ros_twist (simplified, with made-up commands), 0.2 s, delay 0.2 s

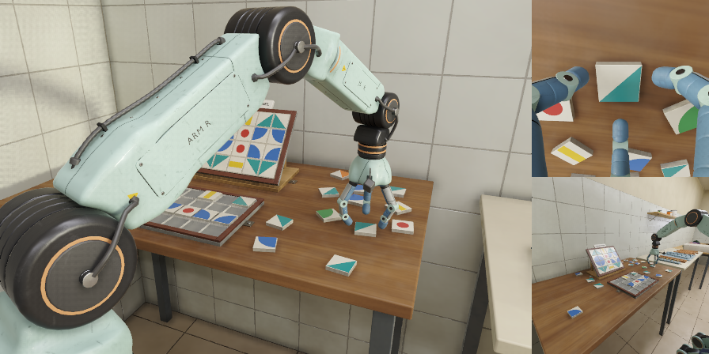R 607 -33 38, 0 0 -100, 7 100 0, 67, tips 0 -41 147, 36 21 147, -36 21 147. Base. Camera -171 -405 471, 70 61 -37, 65 -76 -1

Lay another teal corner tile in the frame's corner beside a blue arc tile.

twist: {linear: {x: 0.001, y: -0.001, z: -0.023}, angular: {x: 0.03, y: -0.02, z: 0.00}}
gripper: {position: 0.067}
thumb: {thumb_x: 0.000, thumb_y: 0.000, thumb_z: 0.000}
index: {index_x: 0.000, index_y: 0.000, index_z: 0.000}
middle: {middle_x: 0.000, middle_y: 0.000, middle_z: 0.000}
cmd_vel: {linear: {x: 0.000, y: 0.000}, angular: {z: 0.00}}
